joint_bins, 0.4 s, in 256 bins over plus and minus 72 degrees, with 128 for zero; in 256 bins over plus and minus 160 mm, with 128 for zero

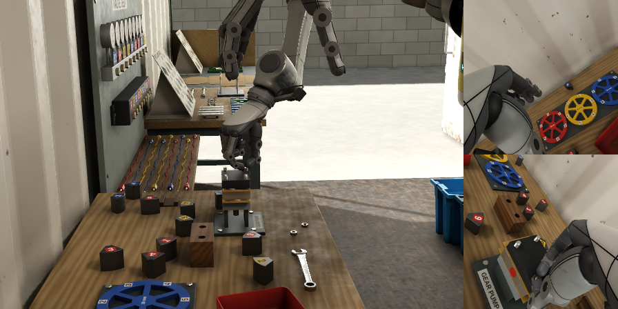R joints 90 74 -136 120 -10 -19 108, 531 -253 973, 0 1 -100, 82 57 1, 0, tips 17 37 122, 19 60 123, 7 47 75, -11 44 67. L joints 85 102 -67 122 -92 67 -136, 498 342 1266, 0 0 -100, -100 0 0, 104, tips 9 10 133, 25 -112 135, 6 -113 135, -11 -113 131. Torso joints 833. Base. Camera 570 1071 1349, -1 -97 -25, -100 2 -2

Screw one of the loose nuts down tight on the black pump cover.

111 116 157 149 179 43 164 0 128 129 127 128 129 128 128 128 127 128 129 128 128 128 128 128 128 128 128 255 128 128 128 128 128 128 128 128 128 128 128 128 128 128 128 128
